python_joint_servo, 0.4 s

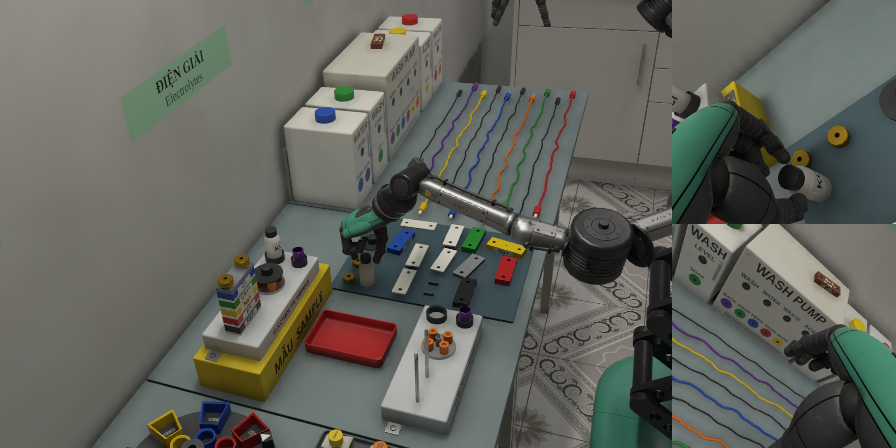R joints 130 62 -75 96 -93 97 -147, 518 -297 339, 0 0 -100, 100 0 0, 96, tips 15 -12 123, 21 106 124, 4 106 125, -13 107 122, -28 104 102. L joints 95 48 -74 65 71 -63 16, 709 340 76, 0 0 -100, -100 2 0, 18, tips 15 -24 124, 15 -70 125, 7 -43 74, -10 -41 66, -22 -39 60. Torso joints 183. Base. Camera 292 1412 929, 34 -76 -56, -93 -35 -8
right.servo_j([2.268, 1.082, -1.316, 1.674, -1.629, 1.699, -2.563])
right.gripper.move(0.096)
right.move_thumb(0.015, -0.012, 0.123)
right.move_index(0.021, 0.106, 0.124)
right.move_middle(0.004, 0.106, 0.125)
right.move_ring(-0.013, 0.107, 0.122)
right.move_little(-0.028, 0.104, 0.102)
left.servo_j([1.660, 0.833, -1.290, 1.132, 1.247, -1.094, 0.285])
left.gripper.move(0.018)
left.move_thumb(0.015, -0.024, 0.124)
left.move_index(0.015, -0.070, 0.125)
left.move_middle(0.007, -0.043, 0.074)
left.move_ring(-0.010, -0.041, 0.066)
left.move_little(-0.022, -0.039, 0.060)
torso.move(0.183)
base.move(0.000, 0.000, 0.000)

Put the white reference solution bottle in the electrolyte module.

left.gripper.move(0.007)
left.move_thumb(0.015, -0.032, 0.124)
left.move_index(0.015, -0.062, 0.125)
left.move_middle(0.006, -0.043, 0.074)
left.move_little(-0.021, -0.039, 0.059)
